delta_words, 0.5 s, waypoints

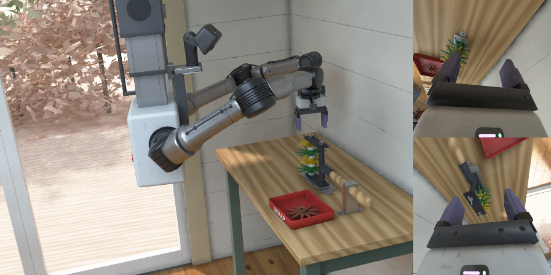R 315 590 1706, 0 100 0, -100 0 -7, 80. L 375 600 2004, 0 100 -1, 90 0 45, 80. Base. Camera 868, -3 33 94, 100 10 0

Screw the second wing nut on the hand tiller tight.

done
